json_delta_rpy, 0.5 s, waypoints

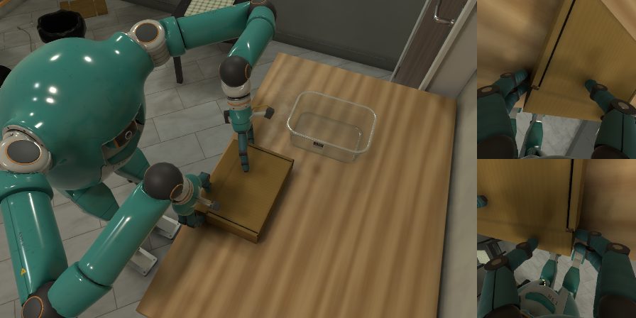R 444 -73 39, 4 38 -93, 12 -92 -37, 57, tips 0 -38 146, 12 36 146, -12 36 146. L 471 110 39, 27 -23 -93, 39 -86 32, 90, tips 0 54 146, 12 -53 147, -12 -53 147. Base. Camera 717 -402 818, -27 51 -82, 88 47 1

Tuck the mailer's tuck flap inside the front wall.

{"right": {"position": {"x": 1.1, "y": -0.4, "z": -4.9}, "rotation": {"roll": -3.2, "pitch": 0.1, "yaw": 0.1}, "grip": 0.33, "thumb": {"thumb_x": 0.0, "thumb_y": 6.2, "thumb_z": 0.2}, "index": {"index_x": 0.0, "index_y": -1.1, "index_z": 0.0}, "middle": {"middle_x": 0.0, "middle_y": 0.1, "middle_z": 0.0}}, "left": {"position": {"x": -0.5, "y": 1.7, "z": -6.7}, "rotation": {"roll": 1.5, "pitch": 1.0, "yaw": 0.0}, "grip": 0.59, "thumb": {"thumb_x": 0.0, "thumb_y": -11.0, "thumb_z": 1.0}, "index": {"index_x": 0.0, "index_y": -0.4, "index_z": 0.0}, "middle": {"middle_x": 0.0, "middle_y": 1.0, "middle_z": -0.4}}, "base": {"forward": 0.0, "left": 0.1, "turn_left": 0.0}}
